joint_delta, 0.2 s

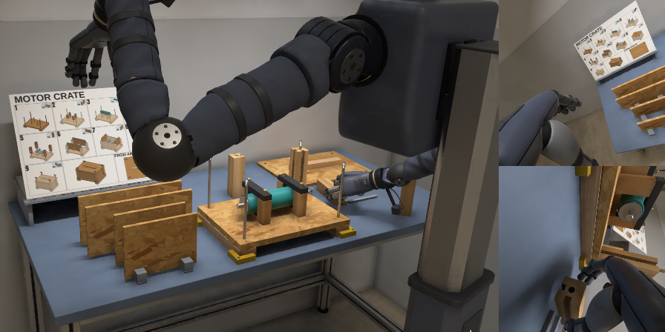R joints -12 45 -24 77 9 15 -38, 459 -399 35, 77 -34 -54, 40 92 0, 62, tips 15 8 125, 24 85 125, 6 85 125, -10 40 66, -22 39 60. L joints 12 66 27 119 71 -100 17, 427 446 495, 0 0 -100, -100 0 0, 96, tips 15 12 123, 21 -106 124, 4 -106 125, -13 -107 122, -28 -104 102. Torso joints 849. Base. Camera -521 986 737, 67 -66 -35, -69 -72 4

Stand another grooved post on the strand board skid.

R512489490474495513499499t500500500m500501500r500500500l500500500 B500500500
